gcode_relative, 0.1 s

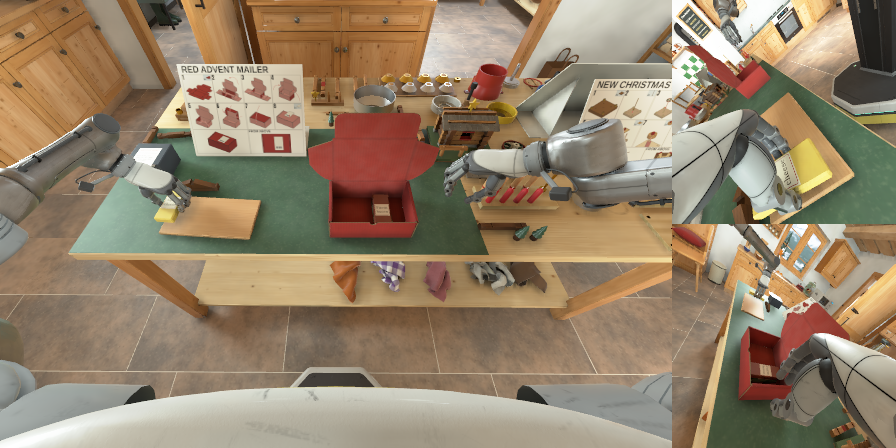R 543 -293 965, 9 15 -99, 50 85 17, 30, tips 15 28 134, 25 74 136, 6 74 136, -12 75 132. L 630 488 815, 5 0 -100, 7 100 0, 49, tips 11 -6 134, 25 -70 136, 6 -72 136, -12 -73 131. Base. Head 0 54. Camera 130 1 1427, 58 0 -82, 0 -100 0

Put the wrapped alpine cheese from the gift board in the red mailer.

T1 G91 G1 X-0.4 Y-0.1 Z0.2 A0.0 B0.0 C0.0 S29.6
T2 G91 G1 X-0.7 Y-6.4 Z15.8 A0.0 B0.0 C0.0 S33.9
